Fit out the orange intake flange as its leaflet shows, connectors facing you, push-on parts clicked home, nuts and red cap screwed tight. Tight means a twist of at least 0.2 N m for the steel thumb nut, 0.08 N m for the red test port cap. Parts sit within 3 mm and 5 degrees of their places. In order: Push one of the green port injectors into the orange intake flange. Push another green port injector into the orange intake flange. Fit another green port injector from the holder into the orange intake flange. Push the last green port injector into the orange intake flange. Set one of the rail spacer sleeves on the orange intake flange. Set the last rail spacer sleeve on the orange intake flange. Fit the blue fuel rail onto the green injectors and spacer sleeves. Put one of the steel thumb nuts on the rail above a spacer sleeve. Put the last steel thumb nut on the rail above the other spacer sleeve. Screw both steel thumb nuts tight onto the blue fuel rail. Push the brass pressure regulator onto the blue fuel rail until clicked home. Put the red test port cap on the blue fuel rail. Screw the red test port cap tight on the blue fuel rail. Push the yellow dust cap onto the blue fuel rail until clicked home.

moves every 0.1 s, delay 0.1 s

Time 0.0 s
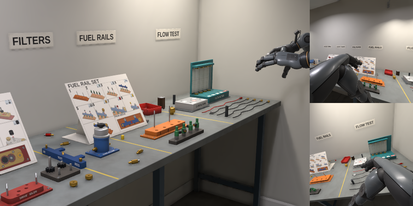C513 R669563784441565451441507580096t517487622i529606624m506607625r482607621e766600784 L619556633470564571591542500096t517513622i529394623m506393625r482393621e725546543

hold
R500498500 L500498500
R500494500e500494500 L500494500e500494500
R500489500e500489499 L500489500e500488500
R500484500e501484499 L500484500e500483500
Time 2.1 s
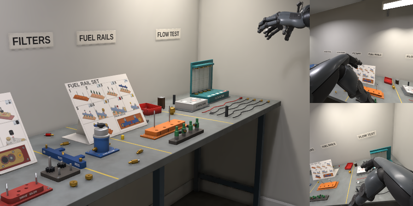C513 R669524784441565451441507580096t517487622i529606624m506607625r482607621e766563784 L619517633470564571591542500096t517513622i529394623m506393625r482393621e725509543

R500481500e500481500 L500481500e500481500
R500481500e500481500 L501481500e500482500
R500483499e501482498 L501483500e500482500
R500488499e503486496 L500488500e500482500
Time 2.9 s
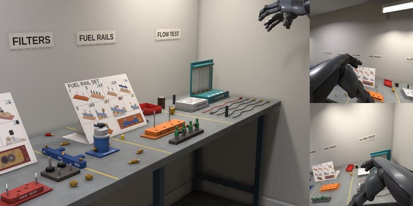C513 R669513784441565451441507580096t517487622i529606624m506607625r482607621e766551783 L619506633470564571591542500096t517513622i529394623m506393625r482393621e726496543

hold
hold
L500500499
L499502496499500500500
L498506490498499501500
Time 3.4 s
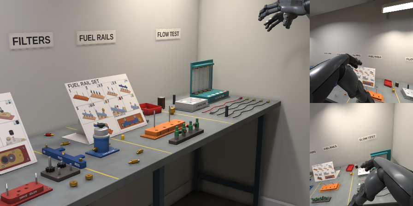C513 R669513784441565451441507580096t517487622i529606624m506607625r482607621e766551783 L619506633470564571591542500096t517513622i529394623m506393625r482393621e725496543

L497510484496498502500
L497515477495497502500e508514497
L497521472493497501500e511519495
L498526468492498501500e513519496
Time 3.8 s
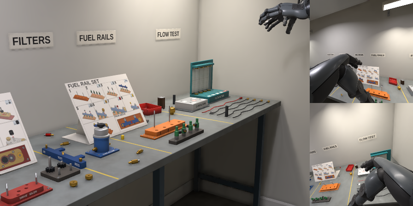C513 R669513784441565451441507580096t517487622i529606624m506607625r482607621e766551784 L617513623466568564590545500096t517513622i529394623m506393625r482393621e729502541

L499531464490498501500e515521497
L501537463489498501500e516525498
L504542465489499501500e517527499
L508547467488501500500e518531501
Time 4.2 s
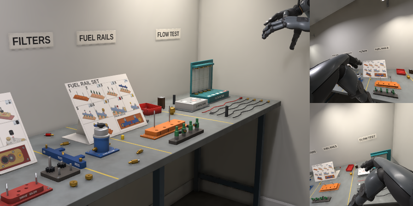C513 R669513784441565451441507580096t517487622i529606624m506607625r482607621e766551784 L617527609463576554589546496096t517513622i529394623m506393625r482393621e735510540

L511552470488503500500e519533503
L514555476488505500500e520533505
L517556483488506500500e519535508
L519556491489508500500e518537511
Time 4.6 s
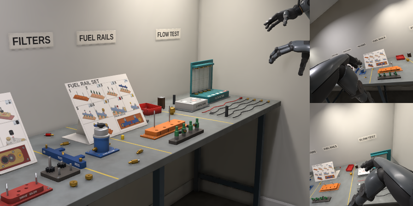C513 R669513784441565451441507580096t517487622i529606624m506607625r482607621e766551784 L622550596465584542588545483096t517513622i529394623m506393625r482393621e743524541

L521555499491510500500e517535513
L522552507492512502500e515534516
L522548514493513503500e514534518
L521543520495514504500e512532519
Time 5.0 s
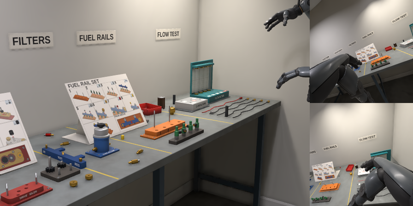C513 R669513784441565451441507580096t517487622i529606624m506607625r482607621e766550783 L631574597469588537582544464096t517513622i529394623m506393625r482393621e751540547

L519537525496514506500e510529519
L517531528497513507500e508525519
L515526529498512507500e507522519
L513520529499511507500e505520518
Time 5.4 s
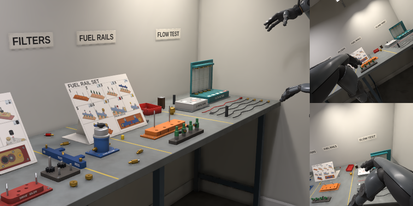C513 R669513784441565451441507580096t517487622i529606624m506607625r482607621e766551784 L640589608469587539569549446096t517513622i529394623m506393625r482393621e756553555

L511515527499510507500e504517516
L508511523500508507500e503514514
L506507518500506506500e503510511
L505505513501504504500e502507508
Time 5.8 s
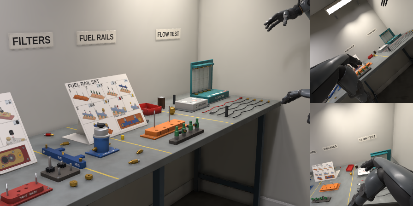C513 R669513784441565451441507580096t517487622i529606624m506607625r482607621e766550783 L644595620465583543555556438096t517513622i529394623m506393625r482393621e758561562

L503502508501502502500e501504504
Le500502501
hold
hold
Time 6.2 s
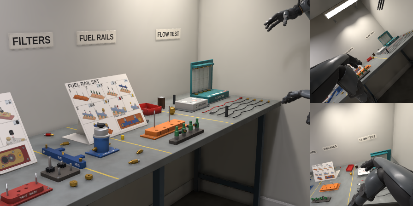C513 R669513784441565451441507580096t517487622i529606624m506607625r482607621e766551784 L645596623464582545552558437096t517513622i529394623m506393625r482393621e759563565

hold
R500499499
R499498496498498502500
R497497491497496503500e501500499
R495495487495495505500e502500499
R495491482492493507500e501502498
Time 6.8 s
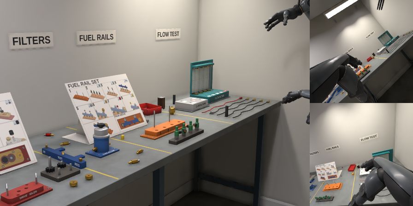C513 R668512782441562448438507578096t517487622i529606624m506607625r482607621e766551783 L645596622464582545552558437096t517513622i529394623m506393625r482393621e759563565

R495488478490491508500e500504498
R496485475487490510500e501504497
R497481473484489512500e502506496
R499477473481488513500e501506495
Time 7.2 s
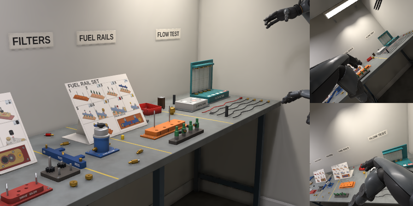C513 R666506772442546433428510569096t517487622i529606623m506607625r482607621e767552783 L645596622464582545552558437096t517513622i529394623m506393625r482393621e759563565

R501472475477488513500e501506495
R503467479473489514500e502507495
R505463486470489514500e502508494
R507461496466490513500e502508494
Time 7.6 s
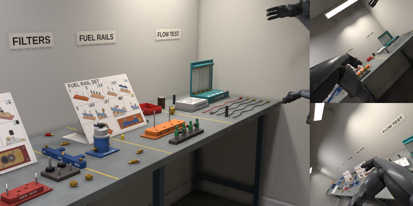C513 R666493761449508414415513552096t517487622i529606623m506607625r482607621e767554781 L645596622464582545552558437096t517513622i529394623m506393625r482393621e759563565

R507461508461491512500e502509493
R506464521457492510500e502510492
R503470535454494508500e503509492
R499479546451495505500e503510491
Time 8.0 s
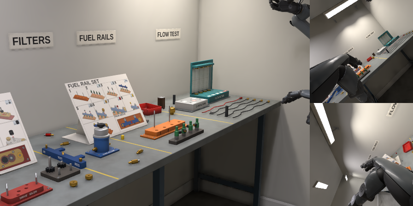C513 R669474764464451420407519530096t517487622i529606623m506607625r482607621e768557778 L645596622464582545552558437096t517513622i529394623m506393625r482393621e759562565

R499483544447491503500e499511490
R499487536444486501500e495513489
R494497531442482498500e492514489
R484512526442479494500e491514489
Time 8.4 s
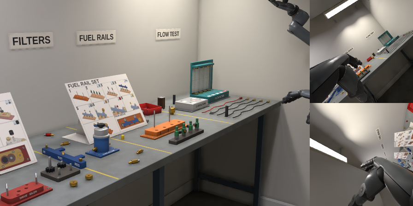C513 R670464784476406475403525499096t517487622i529606623m506607625r482607621e768562774 L645596623464582545552557437096t517513622i529394623m506393625r482393621e759562565

R474527517443477490500e490513488
R466541504445475485500e490513488
R462551488451476481500e491512488
R465553475471486476500e492509490
